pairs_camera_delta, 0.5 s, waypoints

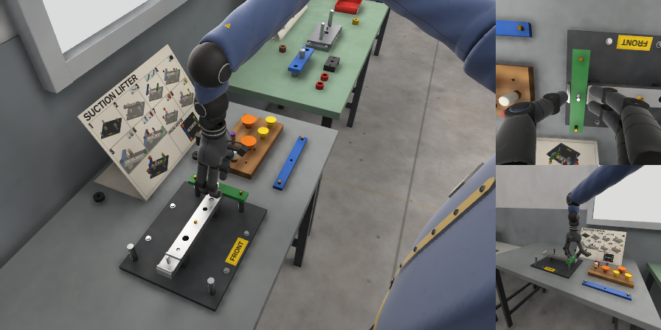R -80 45 1023, 0 70 72, -41 66 -64, 36, tips 0 -30 177, 15 28 178, -15 29 178. Base. Camera 856, 0 -71 -71

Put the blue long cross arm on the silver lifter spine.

position x=+35 y=-75 z=+14 rotation rx=-0.1 ry=+13.2 rz=+13.4 grip=+5 thumb thumb_x=+0 thumb_y=-3 thumb_z=+0 index index_x=+0 index_y=+3 index_z=+0 middle middle_x=+0 middle_y=+3 middle_z=+0 | base forward=+0 left=+0 turn_left=+0.0
